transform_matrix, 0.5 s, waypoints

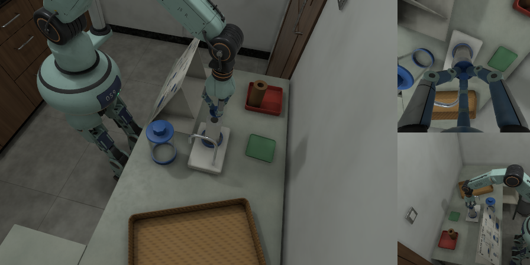R 572 -2 210, 0 0 -100, 100 0 0, 14, tips 0 -14 146, 13 7 146, -14 8 146. Base. Camera 712 -509 828, -21 52 -83, 91 41 3
matrix: -0.002 1.000 -0.004 0.572 1.000 0.002 0.002 -0.002 0.002 -0.004 -1.000 0.210; gripper: 0.014; thumb: 0.000 -0.014 0.146; index: 0.013 0.007 0.146; middle: -0.014 0.008 0.146
base: 0.000 0.000 0.000

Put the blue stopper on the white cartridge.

matrix: 0.006 1.000 -0.005 0.572 1.000 -0.006 -0.005 -0.011 -0.005 -0.005 -1.000 0.205; gripper: 0.000; thumb: 0.000 -0.006 0.142; index: 0.000 0.000 0.139; middle: -0.001 0.001 0.140
